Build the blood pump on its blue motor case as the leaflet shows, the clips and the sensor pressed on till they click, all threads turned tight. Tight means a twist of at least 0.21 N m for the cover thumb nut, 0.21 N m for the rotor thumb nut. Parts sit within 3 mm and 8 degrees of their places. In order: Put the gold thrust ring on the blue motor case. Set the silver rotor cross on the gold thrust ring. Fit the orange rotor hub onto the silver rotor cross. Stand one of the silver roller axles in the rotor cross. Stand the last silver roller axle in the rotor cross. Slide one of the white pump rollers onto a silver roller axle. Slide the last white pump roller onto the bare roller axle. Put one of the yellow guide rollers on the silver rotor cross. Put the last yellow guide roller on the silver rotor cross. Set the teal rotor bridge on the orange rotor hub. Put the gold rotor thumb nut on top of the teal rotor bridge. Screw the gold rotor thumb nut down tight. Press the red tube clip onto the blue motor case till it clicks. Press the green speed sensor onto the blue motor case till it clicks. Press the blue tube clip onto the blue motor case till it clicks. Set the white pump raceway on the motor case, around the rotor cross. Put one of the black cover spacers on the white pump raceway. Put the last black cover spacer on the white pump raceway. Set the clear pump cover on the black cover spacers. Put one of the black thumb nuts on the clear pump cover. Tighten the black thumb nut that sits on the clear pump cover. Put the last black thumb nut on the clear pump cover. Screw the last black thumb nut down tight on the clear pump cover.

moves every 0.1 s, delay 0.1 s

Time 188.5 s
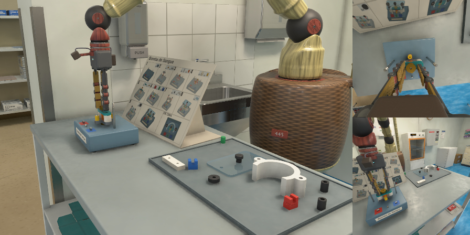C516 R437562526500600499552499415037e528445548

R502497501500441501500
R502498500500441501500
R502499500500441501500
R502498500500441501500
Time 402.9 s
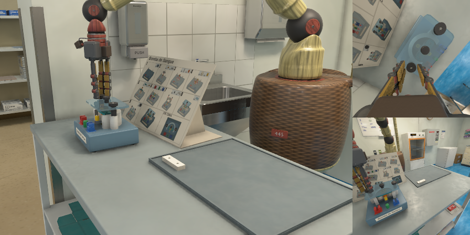C516 R431556542500600500471500404037e527445556

R502497500500486501500
R502498500500498501500
R502498500500500500480
hold
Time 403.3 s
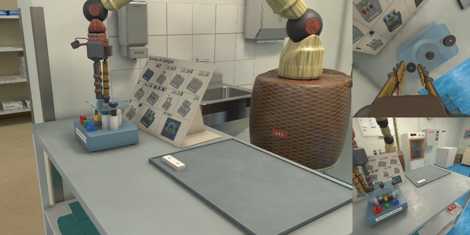C516 R431556542499600500492500400037e528444556

hold
hold
R502498501
hold
hold
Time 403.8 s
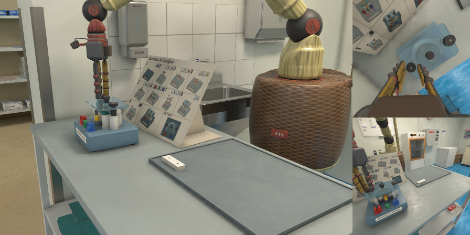C516 R431556542500600500492500400036e527444556

R502498500
hold
hold
R502498501500504500500
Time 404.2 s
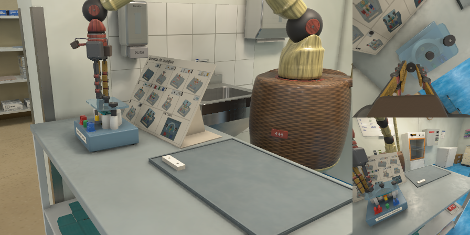C516 R431556542500600500492500400027e527444556

R502498501500523500500
R502498501500544500500
R502498501500557500500
R502498501500559501500
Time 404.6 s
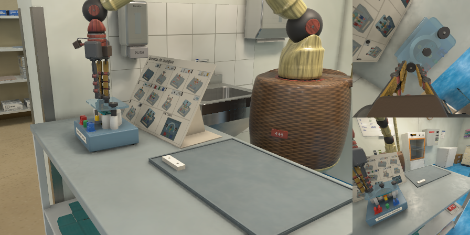C516 R431556542500600500463500407027e527444556

R502498501500559501500
R502498501500560500500
R502498501499560500500
R502498501499559500500
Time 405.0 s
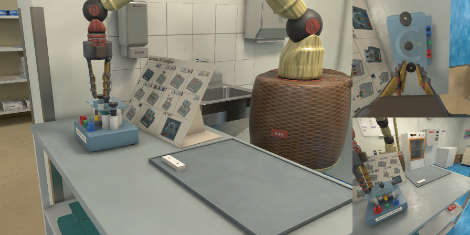C516 R431556542499600501406499465027e527444556

R502498501500559500500
R502498501500560500500
R503498501500560500500
R503498501500559501500
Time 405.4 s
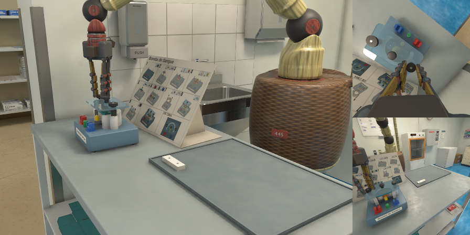C516 R431556542499600500407499537027e527444556

R503498501500559501500
R503498501500559500500
R502498500500559500500
R502498500500559500500
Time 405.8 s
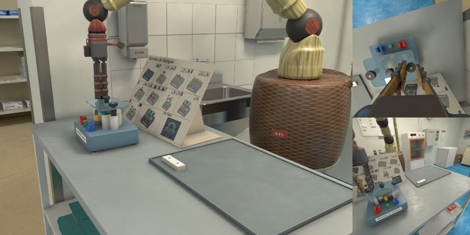C516 R431556542499600500475499597027e528444556

R502498500500559500500
R502498500500559500500
R502498500499559501500
R502498500499559501500
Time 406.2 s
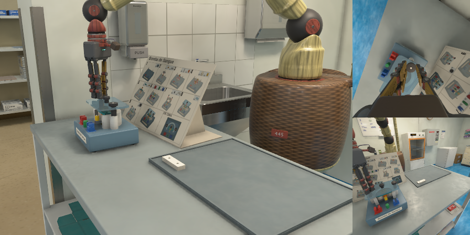C516 R431556542500600501555499584027e527444556

R502498500500559501500
R502498500499560500500
R502498500499560501500
R502498501500559501500
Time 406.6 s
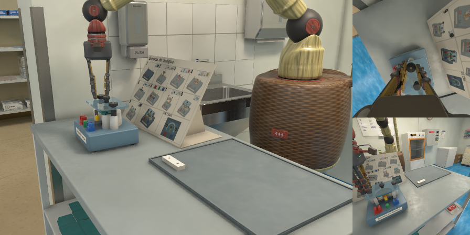C516 R431556542500600501597500526027e527444556

R502498501500559501500
R502498500500559501500
R502498501500559501500
R502498501500555500500
